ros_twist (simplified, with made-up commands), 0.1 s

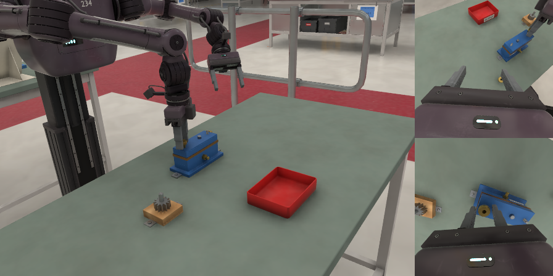R 478 75 98, 0 0 -100, -50 87 0, 37. L 396 379 177, 58 -40 -71, -56 -83 0, 82. Base. Camera 1230 -542 552, -66 63 -42, 71 70 -6

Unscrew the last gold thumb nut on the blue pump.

right_twist: {linear: {x: 0.000, y: -0.003, z: 0.000}, angular: {x: 0.01, y: 0.02, z: 2.05}}
right_gripper: {position: 0.000}
left_twist: {linear: {x: 0.000, y: 0.000, z: 0.000}, angular: {x: 0.00, y: 0.00, z: 0.00}}
left_gripper: {position: 0.082}
cmd_vel: {linear: {x: 0.000, y: 0.000}, angular: {z: 0.00}}
